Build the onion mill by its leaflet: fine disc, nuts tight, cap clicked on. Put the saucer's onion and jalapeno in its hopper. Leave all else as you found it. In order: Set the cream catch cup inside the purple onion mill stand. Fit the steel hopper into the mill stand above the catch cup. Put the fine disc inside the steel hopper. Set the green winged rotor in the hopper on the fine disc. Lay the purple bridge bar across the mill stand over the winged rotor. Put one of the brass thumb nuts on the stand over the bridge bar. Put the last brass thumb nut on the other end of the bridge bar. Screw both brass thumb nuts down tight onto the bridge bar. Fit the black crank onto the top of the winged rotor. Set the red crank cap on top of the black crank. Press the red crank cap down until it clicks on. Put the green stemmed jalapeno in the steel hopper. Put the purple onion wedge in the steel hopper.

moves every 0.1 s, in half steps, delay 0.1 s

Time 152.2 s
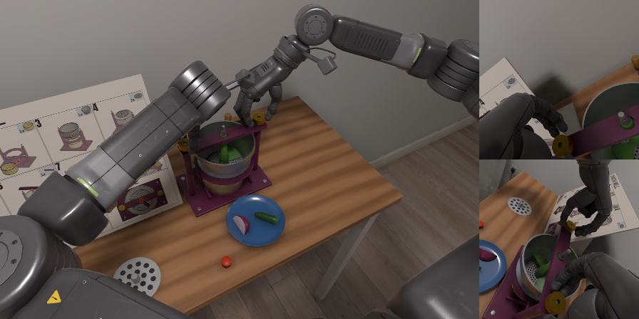C548 R514620388500600500409500458029t515525624i524569625m506569625r490540566l479539559e608585384 L474620367500600500568500427029t515476624i524431625m507431626r490460565l478461559e448580282

R503498498502520499500t499500500i500496500m500496500 L500496497498518501500i500505500
R503498498502568499500t500504499i500500499m500499499 L502498496498568501500t500495499i500501499m499501499
R503498498502598499500t501511497i500498499m500497498r500500498l500500498 L500498497498598501500t500490498i499502499m499503498r500500497l501500498
R502498499501606502500t502517495i499495498m500494497r500500497 L500498497500606500500t500486497i499503499m500505498
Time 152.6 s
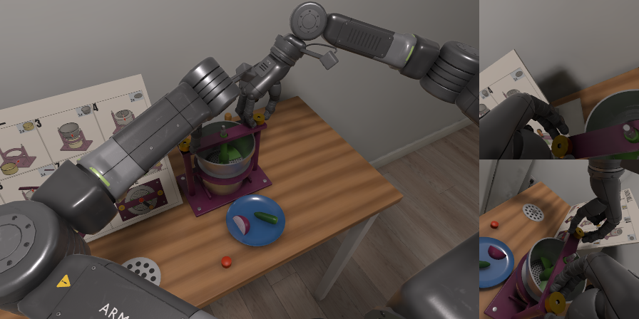C548 R513620388500600500409500459023t515527625i524565625m506565625r490540566l479539559e608585383 L474620367500600500567500426024t516475624i524436625m506436626r490460566l478461559e448579282

R500498497501602502500t502516495i499493498m500493497l501500497 L500496500500604500500t500487497i499504499m500506498r500500497l501500497e479498442
R499496498498602501500i499493498m500492497r500500497e504480502 L500496500502602499500t500486496i500504498m500507497r500500497
R500496500498604501500r500500497l501501498 L498496501502602499500t500486496l501500498
R500496500498602501500r500500497l500500498 L498496501502602499500t499484496i500506499m500509497r500500497l500500498
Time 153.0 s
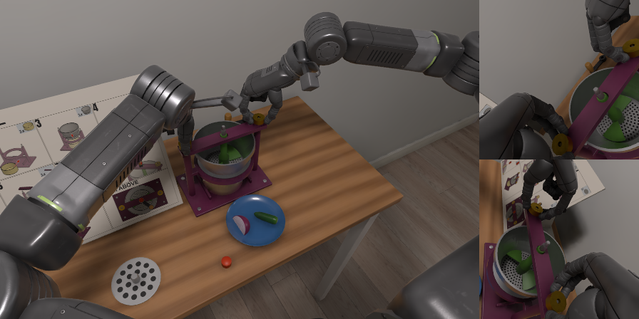C548 R514620388500600501402500517020t515530624i524565624m506565625r490540563l479539557e615580384 L474620366500600499513499401021t516472624i523437625m506436625r490460563l479461556e444580271

R500496500501604502500r500500497l500500498 L500496503502602499500l500500498
R500496500500604500500 L500496503502604499500i499506499r500499497l500500498
R500496500500612500500r500501497l500501498e411482481 L500496503502610499500r500499497l500499498
R500496500500614497500 L500496503502616499500
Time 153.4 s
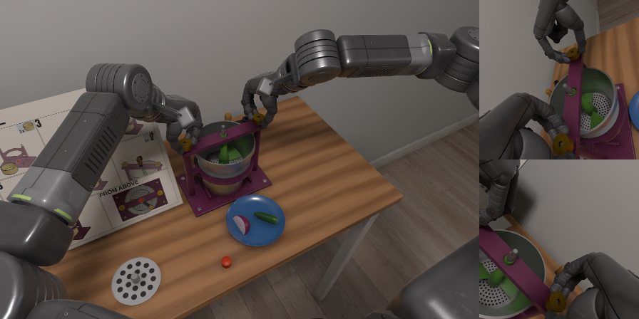C548 R514620388499600500441500580020t515530624i524565624m506564624r491540559l479540554e607578384 L474620366499600499442499418020t517472624i524437625m507437625r490460559l479460554e445584274

R500496500502584499500 L501496502502584499500t497486496i499505498m499507497r500499498l500499499
R500496500502542499500i499494499r499501499l500501499 L501496502500542497500
Lt496488496r500499499l500499499
R503496500t504516496r499501499l500501499 L502496503500502500500t496487496r499499499
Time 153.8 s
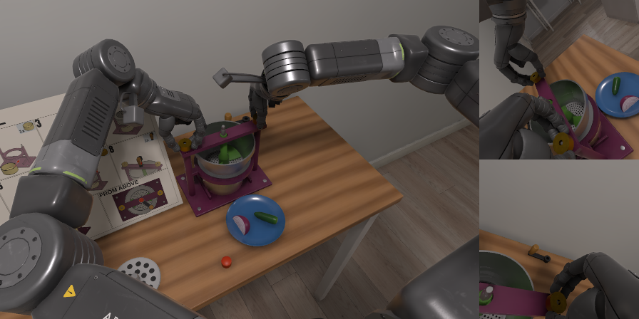C548 R513620388499600500491500600020t514529624i524564624m506564624r490541557l479541552e594577380 L474620366500600500408500461020t518471624i524436625m506437625r490458557l478459552e450585285

Lt496486496i499507498m500508497r499499499
L502498499500500500500t496485496
Lr500499500
hold
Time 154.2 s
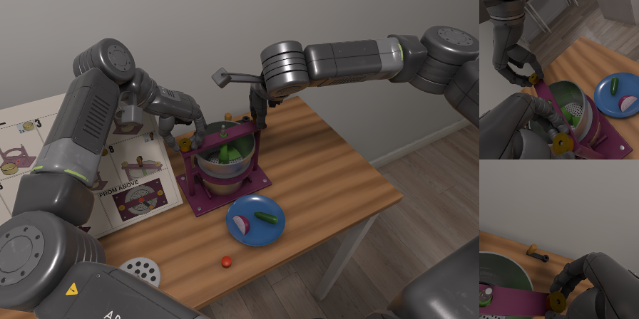C548 R514620387500600501492499600020t515529624i524564625m506564625r490542556l478542551e593577380 L474620366500600500408500461019t517472624i524437625m506437625r490458556l478458551e450585285

hold
L502498499
hold
hold
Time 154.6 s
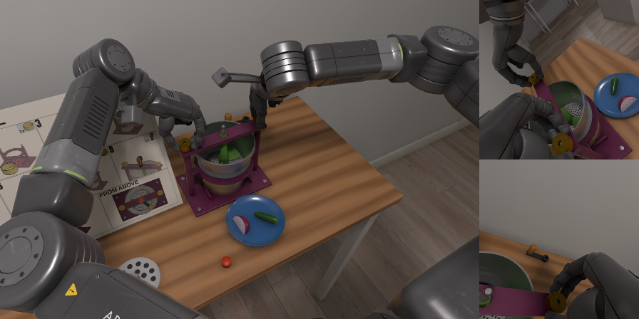C548 R514620388500600501492499600020t515529624i524564625m506564624r490542556l478542551e593577380 L474620366500600500408500461019t516471624i524437625m506436625r490457556l478458551e450585285

hold
hold
Rt504517495m500494498r500501499
hold
hold
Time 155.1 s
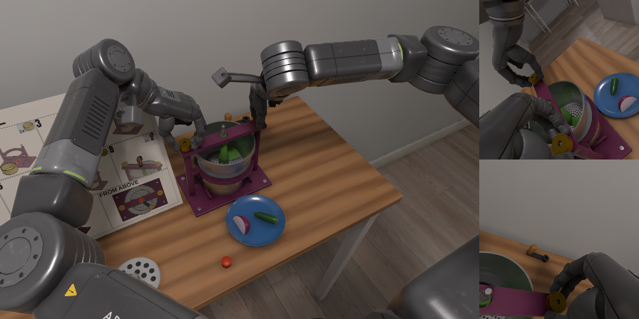C548 R514620388500600501492499600020t515529624i524564625m506564625r490542556l478542551e593576380 L474620366500600500408500461019t515471624i524437625m506436625r490457556l478458551e450585285

hold
R501496502499498498500t502511497i499496499m500496499 L501496502500498500500t499490498i499504499m500506498
R500496500499490498500t500503500i500499500m500499500 L501496504500488500500t500498500i500501500m500501500
R500496500499450498500t500499500i500501500m500501500 L501496504500450500500t500501500i500499500m500499500
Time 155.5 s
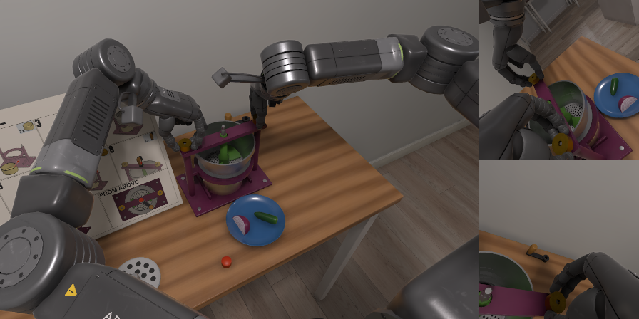C548 R514620388500600500491500600020t516529624i524564625m506564625r490543556l478542551e593576380 L474620366500600500408500461020t515472624i524437625m506436626r490457556l478458551e450585285

R502498499498410501500t500499500i500502500m500502500 L500498503498410501500t499501500i500499500m500499500
R503498500498390501500t501499500i500502500m500502500e591510522 L501498502500390500500t499501500i500498500m500498500
R504498499500392500500t500499500i500503500m500502500 L504496499501392502500t500502500i500498500m500497500
R504498499500396500500i500501500e567506510 L504496499502396499500m500497500
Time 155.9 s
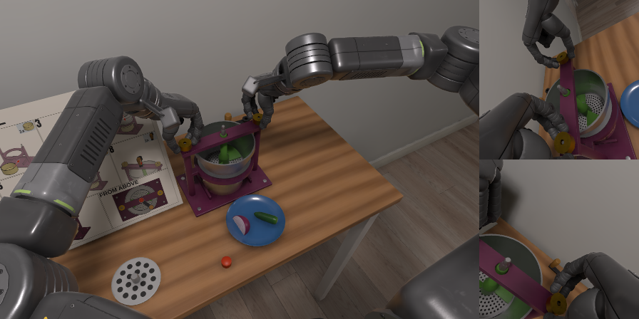C548 R513620388500600500440500580025t516526625i524566625m506566625r490543556l478542551e604578383 L474620367500600499443499418025t515474625i525434625m506434626r490457556l478458551e446585275

R504500499500396500500t500499499 L504498499502398499500i500500499
R504498502498398501500r500499502l500499501e534510504 L503498500502398499500
R503498500498396501500t500499500 L503496500500396500500i499500500m500499500r500501502l500501501
R503498500498398501500l500500501 L503496500500398500500
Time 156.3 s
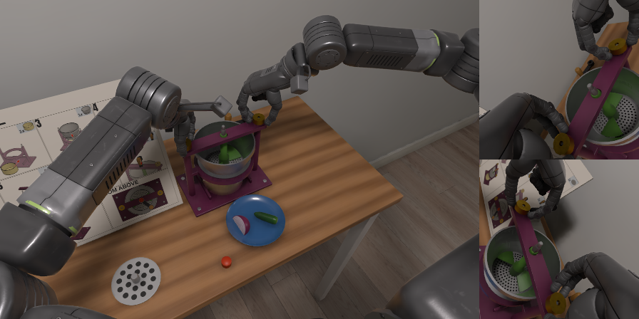C548 R513620388501600500403500525027t516525624i524567625m506567625r490542557l478541551e615579384 L474620367500600500506500400028t515476625i524434624m506432626r490457556l478458551e444581270

R502498499498396501500i500501500m500501500r500499502l500500503 L503498500500396500500l500500501
R502498499500392500500r500498503l500499503 L503498500500392500500r500500501l501500501
R502498499501402502500t499504500i500497500m500496500r500499508l501498507 L502498499500402500500t500498500i500502501m500505500r500502508l501502507
R500498497500438503500t499505500 L502496499498438501500i500503501l501502507
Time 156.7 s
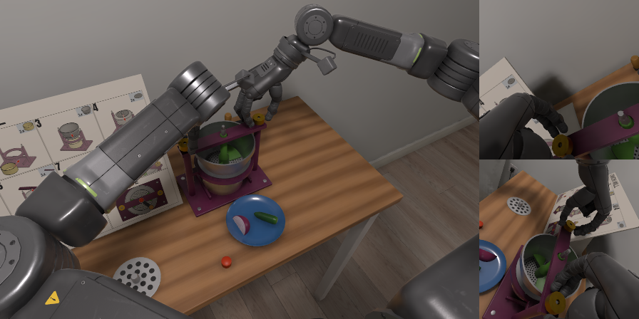C548 R514620388500600500409500458028t516524624i524568625m506568625r490540560l478540555e610584384 L474620367501600501568500426028t515476625i524433625m506431626r490458559l478459553e447579279

R502498499500490500500t500505500i500496500m500496500 L500496497498488501500t500497499i500499500m500501499
R503498498502546499500t500505499i500499500m500499499 L500498497498544501500t500492498i500500499m500501498r500500501l500500501e485498468
R503498498502586499500t501512497i499497499m500497498r500501498l500500498 L500498497498584501500t501486497i499503499m500503498r500500497l500499498
R503498498501604502500t502517495i499493498m500493497r500500497l501500497 L500498497500604500500t501482495i499507498m500506498l501500497
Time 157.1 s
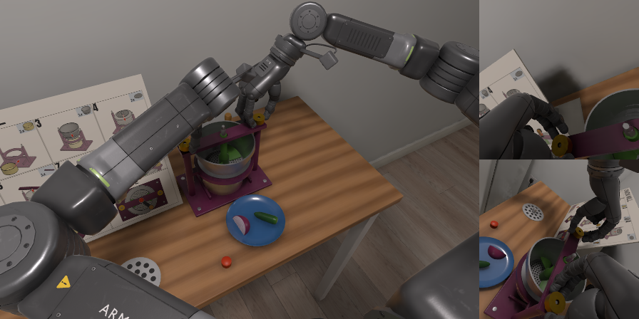C548 R514620388500600500409500460022t515528625i524565625m506565625r490540566l479539560e606585383 L474620367500600500567500426024t516474624i524434625m506435624r490460565l478461559e449579283

R500498497501604502500r500500497 L499496498500606500500r500500497l501499497e477502436
R499498498500602500500t503516495i499491498m499491497r500500497l501501497e514482502 L498496501502604499500t500484495i500505498m499508497r500500497l501499498
R499498498498602501500r500500497 L498496501502604499500l501499498
R499498498498602501500r500500497l500500498 L498496501502602499500i499505499r500500497l500500498
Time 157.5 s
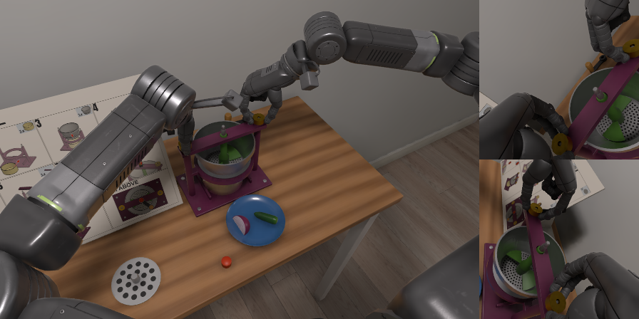C548 R514620388500600500403500526020t514529624i524564625m506564625r490540562l479540556e615581384 L475620366500600499506499400020t517471624i523437624m506436624r490460561l479460555e444580271

R502498499500602500500i498493498r500501497l500500498 L497496502502602499500m500507498l500500498
R500498500502602499500 L498496504502602499500t498484496r500499497l500500498
R500498500502608499500r500501497l500501498 L498496504502608499500
R500498500502618499500e403484478 L500496503502618499500r500499498l500499498
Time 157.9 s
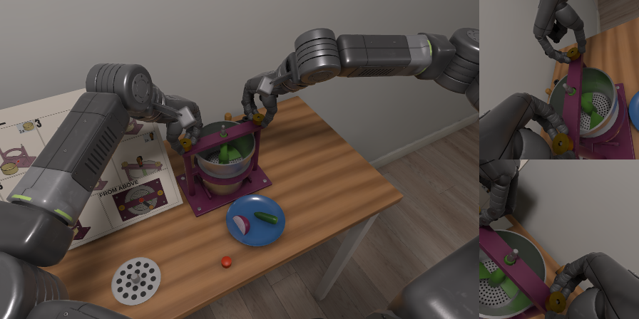C548 R514620388499600499440500580020t515529624i523564625m505564625r490541558l479540553e609579384 L474620366500600499443499418020t518471624i523437625m506436624r490459558l479460553e445583272

R500496500502604499500 L500496503502604499500
R500496500502562499500r500501499l500501499 L501496504503564498500t496485495r500499499
R502496499502524499500
L502496503
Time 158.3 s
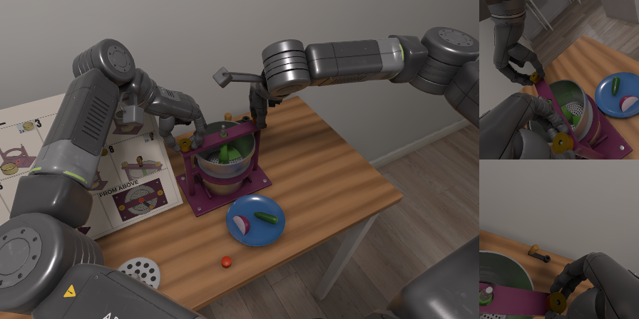C548 R513620388499600500491500600020t514529624i523564625m505563625r490542556l478541552e594577380 L474620366500600500408500461019t518471624i523436625m506436625r490458556l478459551e450585285

L502496503500500500500t495485495r499498499l500499500
L503498500
hold
hold
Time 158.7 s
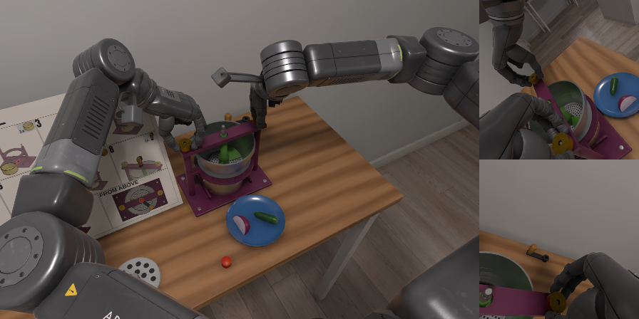C548 R513620388500600500492500600020t515529624i523564625m505563625r490542556l478542551e593577380 L474620366500600500408500461020t517471624i523436625m506436625r490457556l478458551e450585285

hold
R503496500500498500500t502515496m501494498r499501499 L501496504500498500500t496487496
R501496502500488500500t501507498i500497499m500497499r500501500 L502496506500488500500t498494498i500502499m500503499
R501498502500450500500t500499500i500501500m499500500r500499500 L502496506500450500500t500501500i500499500m500499500
R501498502500410500500t500499500m499501500r500499500 L501496504501410502500
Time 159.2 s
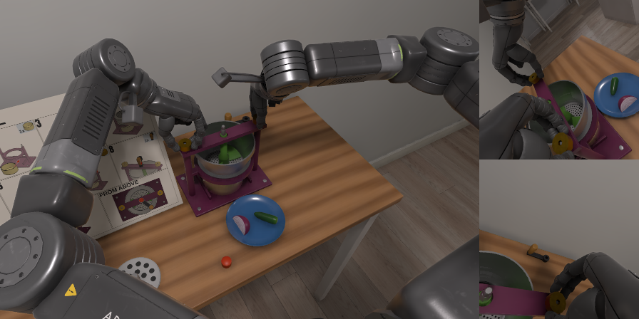C548 R513620388500600500490500599020t515529624i523565625m506564625r490543556l478542551e594577380 L474620366500600499409500459020t516471624i524436625m506436625r490457556l478458551e450585285

R503498500500390500500t500499500i500502500m500502500e591508522 L501496502502390499500t500501500i500498500m500498500
R504498499500392500500t500499500i500503500m500503500 L504496499502392499500t500501500i500498500m500497500
R504498499498396501500e567506510 L504498499502396499500
R504500499498398501500 L504498499500398500500t500501500
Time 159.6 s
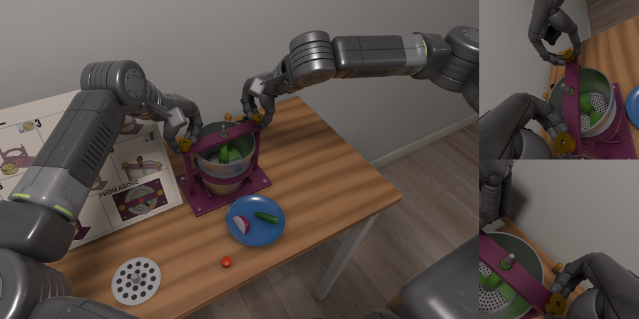C548 R513620388500600501433500574026t515525625i523567625m505566625r490542556l478542551e608578384 L474620367500600500450499413025t516474624i524433625m506433625r490457556l478458551e445584272

R504498502498398501500e538510503 L503498500500398500500
R504498499498398501500m501501500r500500502l500499501 L503496500500398500500t501500499i499500500
R503498500498400501500r500499502 L503496500502398499500
R502500499500396500500r500498503l500499501 L503498500500394500500
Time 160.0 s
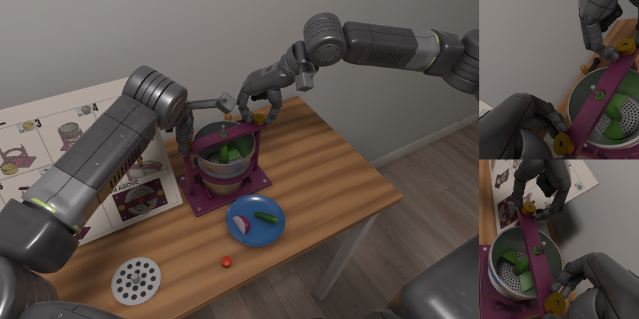C548 R513619388500600500401500517027t515525624i523568625m505567625r490542557l478541552e615580384 L474620367500600499514499401028t516475624i523432625m506432625r490457556l478458551e444580271

R502500499501392502500i500501500m500501500r500499506l501499505 L501498502500390500500t500499500
R502498499500402503500t500504500i501497500m501496500r500500508l501498507 L501498502498402501500t498498501i501503501m500503501r501503510l501503509
R502498499500438503500t500505500i501496500r500500506l501499506 L502498499500438503500t499502500i501504500m500504500
R500498497500488500500i500496500m500496500 L500496497498488501500t499500500i501500500m501500500r500502508
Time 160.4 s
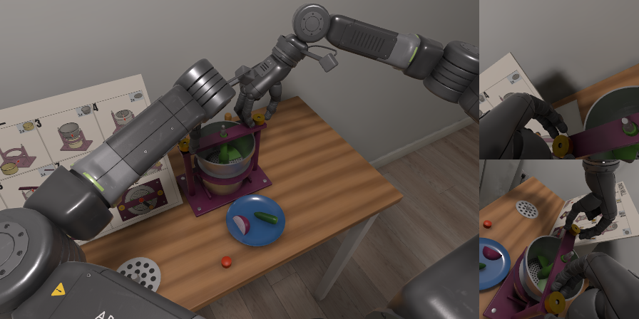C548 R514620388500600500412500452026t515526624i523568625m506567625r490540563l479539557e607585383 L474620367501600500573500432027t516475624i523433625m506433625r490458558l478459553e449579283

R503498498502546499500t500503499i499500500m500500499e536490507 L502498496500546500500t500495499i500501499m500500499r500500502l500500501
R503498498502586499500t500510497i499498499m500497498r500500498l500500498 L502498496499586498500t501486497i499505498m500505498r500500498l500500497
R503498498501602502500t502516495i499495498m500494497r500500497 L500498497500602500500t501481496i499508498m499508498r500500497l501500497e470506427
R500498497501600502500t502516496i499493498r500500497l501500497 L499498498500602500500m500507498r500500497
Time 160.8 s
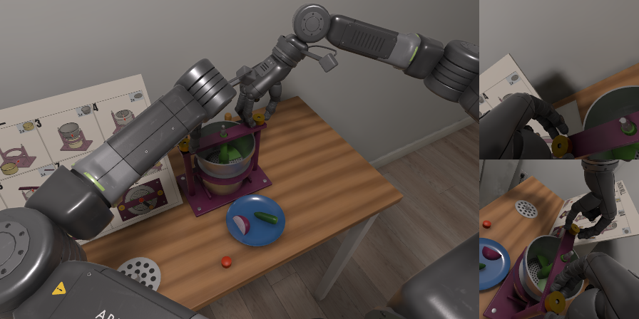C548 R514620388500600500405500468022t515529624i523566625m507565625r490540566l479539559e610584384 L475620367500600500560500420022t516473624i524437624m506435624r490460565l479461559e447580280

R499498498500598500500i499492498m499492497r500500497l501501497 L497498500500600500500i499505499r500500497l501499498e483496450
R499498498500602500500r500500497e494478499 L496498501502602499500r500500497l501500498
R500498500498602501500t503515495r500500497l500500498 L496498501502602499500r500500497l500500498
R500498500498602501500m500493498r500500497l500500498 L496498501502600499500r500500497l500500498
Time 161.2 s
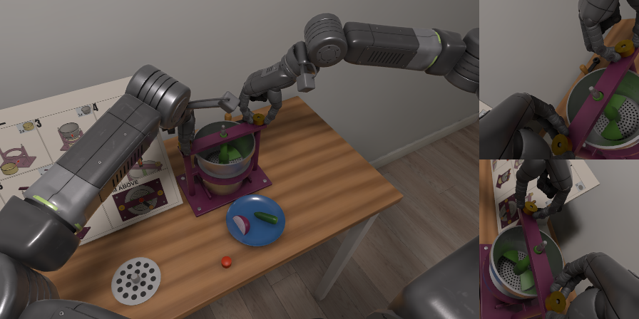C548 R514620388500600500405500532020t514530624i524565625m506565624r490540561l479540555e615579384 L475620366500600499498499400019t517472624i523438624m506436625r490460561l479460555e444580270

R500498500500604500500 L497498502502602499500
R500498500500608500500t502515495r500501497l500501498e420480487 L497498502502606499500t497485495r500499498l500499498
R500498500500616500500 L497498502502616499500
R500496500500606500500 L498498504502608499500
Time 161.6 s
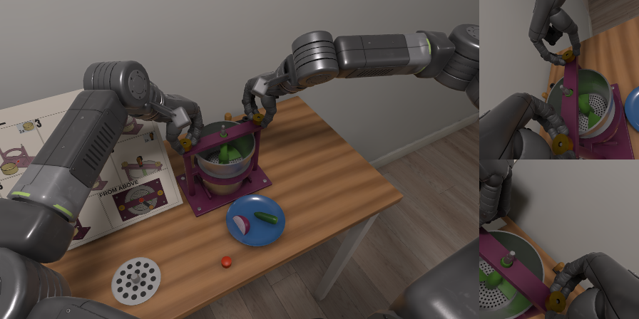C548 R514620387500600500446500584020t515530624i524565625m506564625r490540558l479540553e605576383 L475620366500600499437499422019t518471624i523438625m506436625r491460558l479460553e445583275

R500496500502568499500r499501499l500501499 L499496506503570498500t496486496i499506498r499499499l500499499
hold
R501496502499506498500
Rt503516495i499494498r500502499 Lt494487496m499507497r500499499
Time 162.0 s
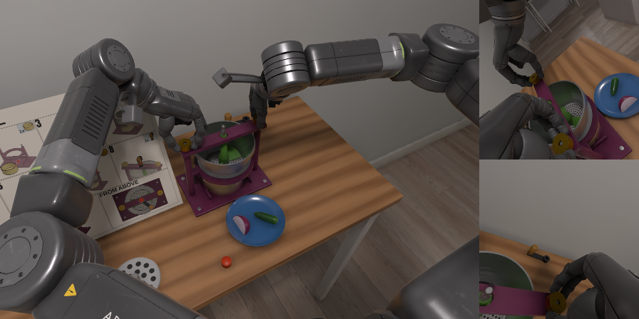C548 R513620387499600501491499600020t514529624i523564625m506564625r490541557l478541551e593576380 L474620366500600500408500461019t519471624i524437625m507436625r490459557l478459552e450585285

hold
L503498500500500500500
hold
hold
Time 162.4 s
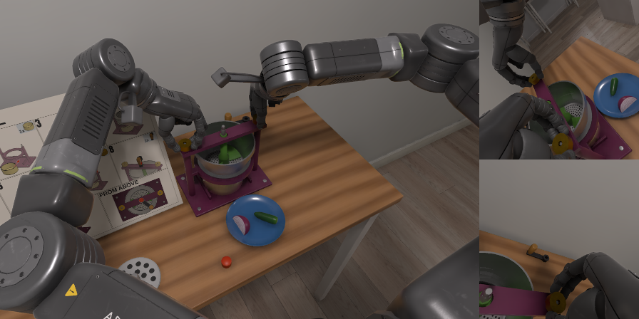C548 R513620388500600500492500600020t514529624i523564625m506564625r490543556l478541551e593576380 L474620366500600500408500461019t518471624i524437625m506436625r490458556l478459551e450585285

R503496500
L503498500500500500500
hold
hold
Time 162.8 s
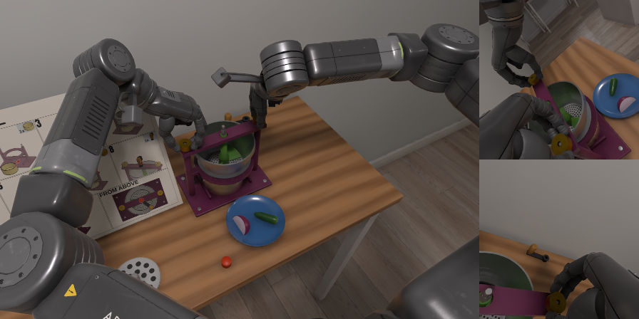C548 R513620388500600500492500600020t514529624i523564625m506564625r490543556l478541551e593576380 L474620366500600499408500461019t517471624i523438624m506436625r490458556l478459551e450585285

hold
Rt504517495
L503498500
hold
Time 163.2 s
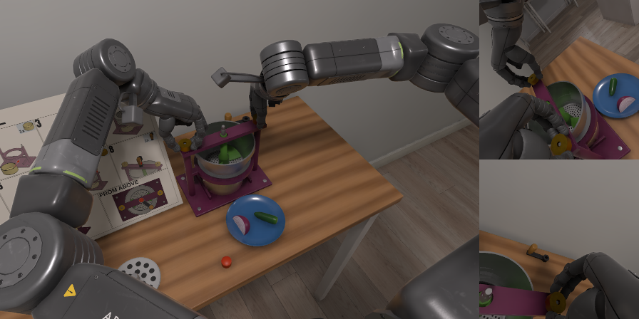C548 R513620388500600500492500600020t514529624i523564625m506564625r490543556l478541551e593576380 L474620365500600499408500461019t516471624i523438624m506435625r490458556l478459551e450585285

hold
L503498500
Rt502511497i499496499m500496498 Lt498491497i500503499m500505498
Rt500503500i500499500m500499500 Lt500498500i500501500m500501500
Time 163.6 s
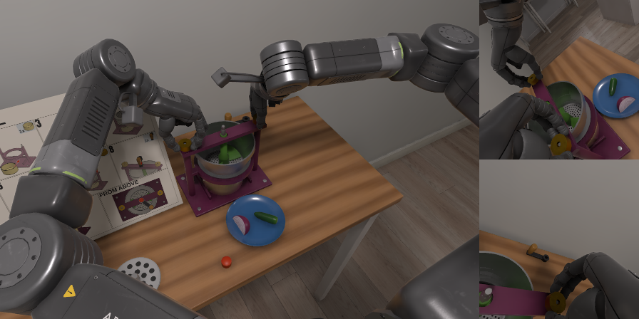C548 R514620388500600500492500600020t515529624i523564625m506564625r490543556l478541551e593576380 L474620365500600499408500461019t515471624i523438624m506435625r490458556l478459551e450585284

Rt500499500i500501500m500501500 Lt500501500i500499500m500499500
Rt500499500i500501500m500502500 Lt500501500i500498500m500499500
Rt500499500i500502500m500502500 Lt500501500i500498500m500498500
Rt501498500i500503500m500503500 Lt500502500i500497500m500498500
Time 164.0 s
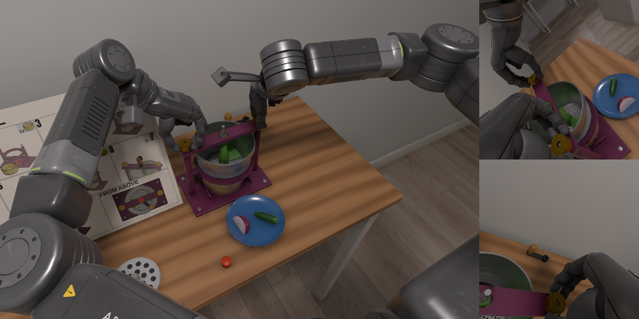C548 R513620388500600500492500600024t514526624i523565625m506565625r490543556l478541551e593575380 L474620365500600499408500461023t515473624i524437625m506434625r490458556l478459551e450585284

Ri500501500 Lm500498500
Lm500499500
Rr500499502l500499503 L503496500i500499500r500500503l500501502
R503498498500498500500i500501500r500498506 L501496504500498500500i500498500r500501504l500502505
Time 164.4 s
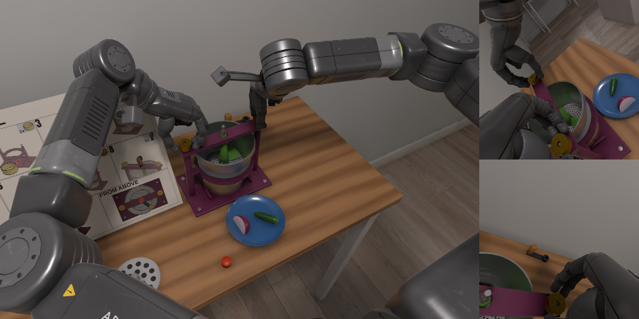C548 R513620388500600500492500600028t515525624i523567625m506568625r490543556l478541551e593575380 L474620366500600499408500461027t515474624i524434625m506431625r490458556l478459551e450585284

R502498499500482500500m500501500r500499504l501497504 L501496507501482502500r500502507l500501504
R503498500500442500500r500497504l501499504 L499496506501440502500i500499501
R503498500500404500500r500498504l501499504 L500498500501404502500i500499501r500501504l500500502
R506498498500388500500l500501503e591510522 L503496498500390500500e471484426
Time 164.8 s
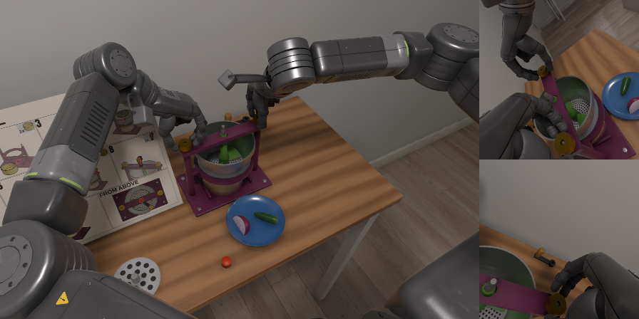C548 R513620388500600500470500595029t515525624i523568625m506569625r490540562l479539557e596576381 L474620367500600499419499441028t515475624i524432625m506431625r490460564l478460556e448585282

R505498496500390503500l500500502 L506496498502392499500r500500502
R503498500500396503500r500501501e569506509 L504496499502396499500l501500501
R501498502500398503500r500501501 L503500500502398499500l501500501
R501498502500398500500r500501501 L501498502500398500500e502492509
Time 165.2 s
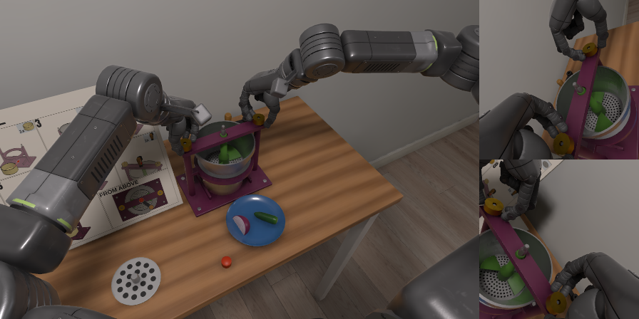C548 R514620387500600500415500553029t515524624i523568625m506569625r490540565l479539559e612578384 L474620366500600500476500403028t515475624i524431625m506431625r490460566l478460558e444582270

R502498499498398501500 L501498502500398500500l500500501
R502498499498402501500r500500501 L503496500500400500500
R503498500500400503500i500501501 L503496500500398500500l500501501
R502498499501394502500 L503496500500394500500e530486576
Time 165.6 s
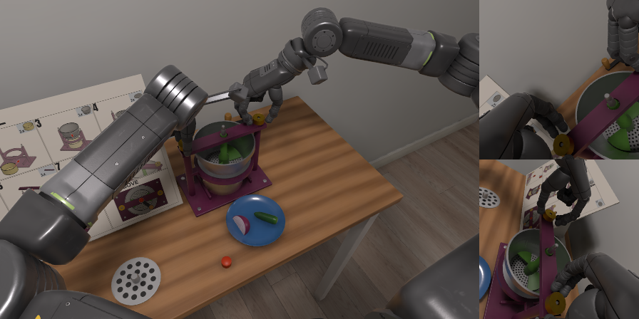C548 R513620388501600500400501490029t515524624i523568625m506569625r490540566l479539559e614582384 L474620367500600500540500409029t515476624i524431625m506431625r490460566l479460559e445580274

R502498499501404502500t500505500i500497500m500496500 L502496499500406500500t500501500i500505500m501504500
R500498497501442502500i500494500 L499496498498442501500
R502498499500494500500t500505500m500496500 L500498497498494501500m500504500
R503498498500550500500t500503499i500499500m500500499 L503498498498550501500t500495500m500501500
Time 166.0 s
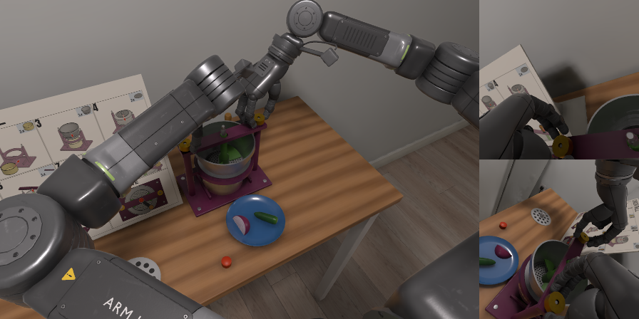C548 R513620388500600500418500443023t515527625i524565626m506565625r490540566l479539559e604585383 L474620367500600500580500439026t515477624i524436626m507435625r490460566l478461559e450578285

R503498498502588499500t500509497i500497498m500498499r500500497l500500498 L502498496500588500500t501488498i499504499m500503499r500499498l500499498
R503498498500604500500t501513496i499496498m500497498l501500497 L500498497500602500500t501483496i499507498m500505498r500500497l501500497e474508432
R500498497501604502500t502513496i499494498m500495498r500500497 L499498498500604500500t500484496i499507498m499507497r500500497l501499497e479498438
R499498498500602503500t503513496i499493498m500494498r500500497l501501497e511478501 L500498500500604500500t498485496i499508498m499508497r500500497l501499498
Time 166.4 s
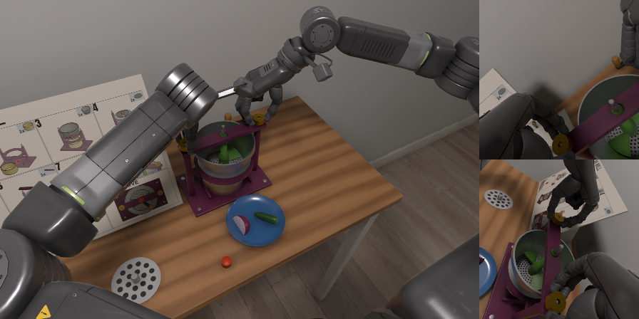C548 R514620388501600500400501495020t514530624i524565625m506565624r490540563l479539557e613583384 L475620367500600499537499407020t518472624i523438625m506436625r490460564l479461557e446580276

R499498498500602500500t503514496r500500497 L497498500502604499500t496485496r500500497l501500498
R499498498498604501500i499492498m500493498r500500497l500500498 L497498500502604499500t494486496r500500497l500500498
R499496498500604500500r500500497l500500498 L497496500502602499500t492485496m501506498r500500497l500500498
R500496500500602500500 L498496501502602499500t490486495m501505498l500500498
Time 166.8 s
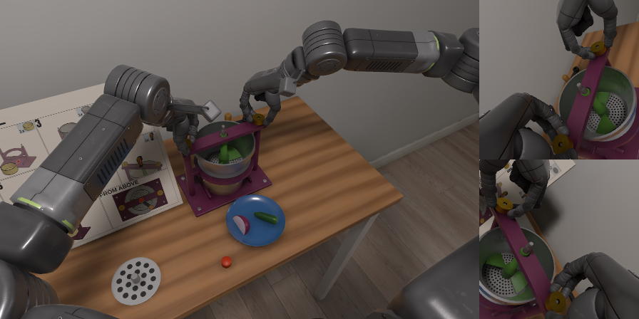C548 R514620388500600500418500557020t515530624i524565625m506564624r490540560l479540554e613579384 L475620366500600499471499404017t522471624i523438625m505438624r490460560l479460554e444581270

R500498500500608500500t502515496r500501498l500501498 L498498501502610499500t488488496r500499497l500499498
R500498500500618500500e399484476 L498498501502620499500t487490497i500505498m501503499
R500496500502600499500 L498496501502602499500t489490497l500499499
R500496500500558497500t503516495r499501499l500501499 L500496503502558499500t490491497r499499499l500499499
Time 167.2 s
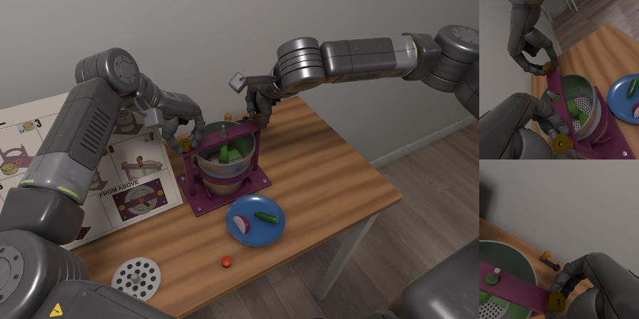C548 R514620388499600500476500597020t515529624i524564625m506564624r490541558l479541552e600577382 L474620366499600499415499447019t521471624i524438625m506437625r490459557l479459552e447585279

L500496503502522499500
Lt491490497i499507498r500499499
Rt505516495r500501499 Lt493488496i498508498m500505498r500498499
Rt503512497i499495499m500496499 L503496500500500500500t495490497i499506498m500504498r500499499
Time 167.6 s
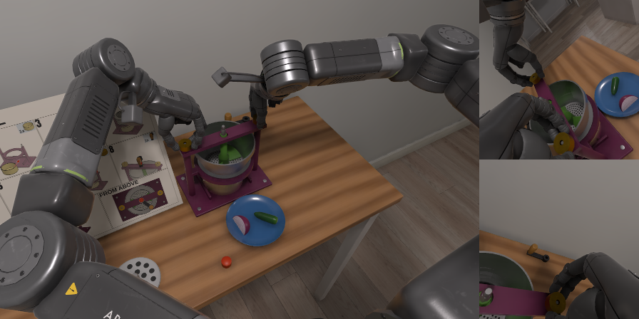C548 R513620388500600500492500600020t514529624i524564625m506564624r490542557l478542551e593576380 L474620366500600500408500461020t516472624i525436625m507437625r490458556l478458551e450585285

Rt501504499i500498499m500499499 L503496500500498500500t499497499i500502499m500501499r500501500
R502496499500490500500t499500500i500501500m500501500r500499501 L501496502500490500500t501500500i500499500m500499500
R502498499500450500500t500499500m500501500 L501498502500452500500t501501500i500499500m500498500
R503498500499410498500t500499500i500502500m500502500 L503498500500410500500t500502500i500498500m500498500
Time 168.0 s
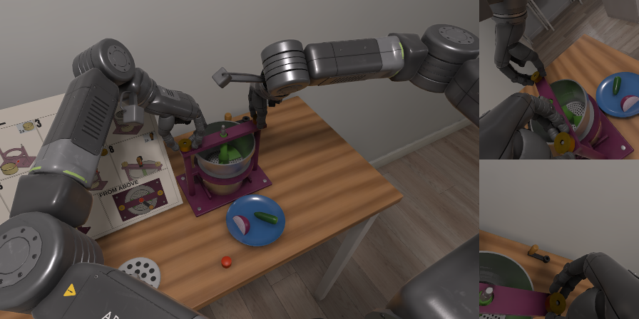C548 R513620388500600501487499599022t514527624i524565625m506565624r490541557l478542551e594576380 L474620367500600500410500457022t517473624i525435625m507436625r490458556l478458551e450585285

R504498499499390498500t500499500i500502500m500502500e589510521 L503498498500390500500t499502500i500498500m500497500
R504498499500392500500 L506496498500392500500t500502500
R504498499498396501500e570508511 L504496499500396500500
R504500502498396501500t500499500i500501500r500500502l500499501e556506506 L504498499502398499500t499500500i499498500m500499500r500501502l500502504
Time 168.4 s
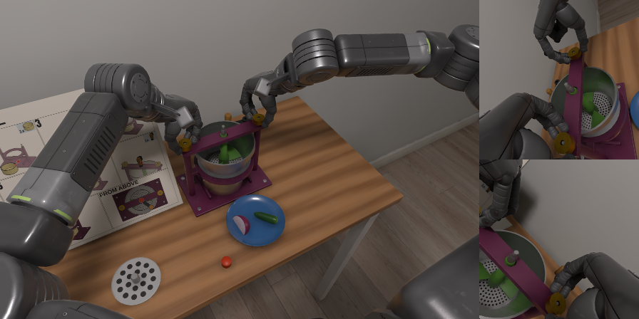C548 R513620387501600501428500569026t514526624i524567625m506567625r490541557l478542551e608577384 L474620367499600499457499410027t517475624i525433625m507433625r490458556l478458551e445583272

R503498500498396501500 L503498500502398499500r500499504
R503498500498398501500l500500501 L503496500502400499500r500499504
R502498499498402501500i500501500r500500502l501499503 L503496500500400500500m500499501r500500503l501500502
R503498500498400501500t501500500m500501500r500499504l501499504 L500498500500398500500
